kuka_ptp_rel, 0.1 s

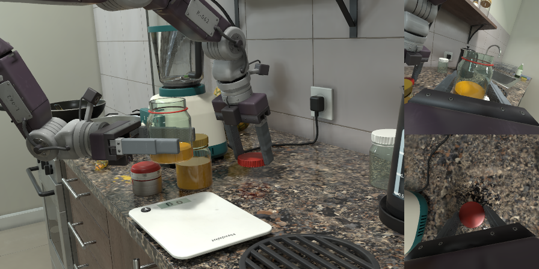R joints 28 79 45 2 38 -6, 591 -464 46, 29 -12 -95, -40 -92 0, 67. L joints -49 89 67 138 72 16, 343 -394 141, 2 -100 0, -100 -2 0, 75. Torso joints 831. Camera -389 -684 327, 92 32 -22, 31 -95 -6

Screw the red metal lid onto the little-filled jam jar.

R: PTP_REL {A1 1.28, A2 -3.64, A3 4.05, A4 4.35, A5 0.66, A6 -12.19}
R: GRIP(57.1)
L: PTP_REL {A1 0.00, A2 0.01, A3 -0.05, A4 -0.01, A5 -0.03, A6 0.04}
L: GRIP(64.8)
